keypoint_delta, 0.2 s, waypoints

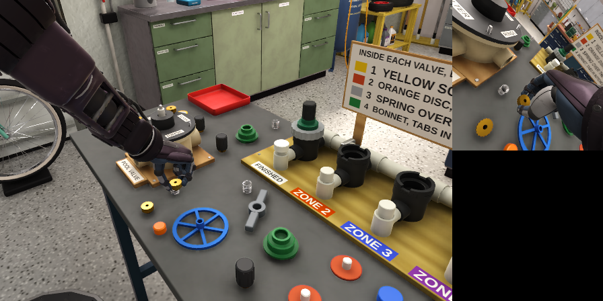R -120 411 545, 0 100 0, 77 0 64, 17, tips 13 23 104, 20 53 105, 5 52 105, -9 36 47, -18 35 42. Base. Camera 471, -2 53 85, 100 5 0

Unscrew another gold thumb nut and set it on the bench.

R498532490511500511488500492t501509498i499494498m500496499r500499500l500500500 B500500500
